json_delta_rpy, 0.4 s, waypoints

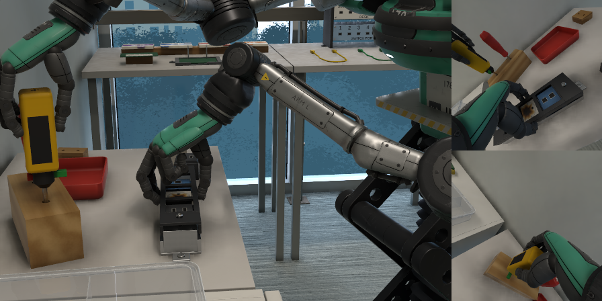R 663 -10 183, 0 0 -100, 99 11 0, 35, tips 19 21 124, 20 72 126, 4 70 125, -12 69 121, -28 67 109. L 467 -42 47, -1 0 -100, -97 24 0, 51, tips 15 -14 124, 24 -80 125, 6 -80 125, -10 -42 56, -22 -42 51. Base. Camera 690 822 394, -31 -90 -30, -94 33 -1

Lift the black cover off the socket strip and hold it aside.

{"right": {"position": {"x": -0.6, "y": 0.3, "z": 0.5}, "grip": 0.38, "thumb": {"thumb_x": 0.0, "thumb_y": -1.5, "thumb_z": 0.0}, "index": {"index_x": 0.1, "index_y": 1.1, "index_z": 0.0}, "middle": {"middle_x": 0.2, "middle_y": 1.1, "middle_z": -0.1}, "ring": {"ring_x": -0.1, "ring_y": 1.1, "ring_z": 0.1}, "little": {"little_x": 0.0, "little_y": 1.5, "little_z": 0.0}}, "left": {"position": {"x": -0.8, "y": 0.3, "z": 0.7}, "grip": 0.37, "thumb": {"thumb_x": 1.2, "thumb_y": -19.9, "thumb_z": -3.2}, "index": {"index_x": -1.0, "index_y": 9.8, "index_z": -1.1}, "middle": {"middle_x": -0.4, "middle_y": 11.7, "middle_z": -2.4}, "ring": {"ring_x": -0.2, "ring_y": -0.2, "ring_z": -0.1}, "little": {"little_x": 0.7, "little_y": 0.8, "little_z": 0.7}}}
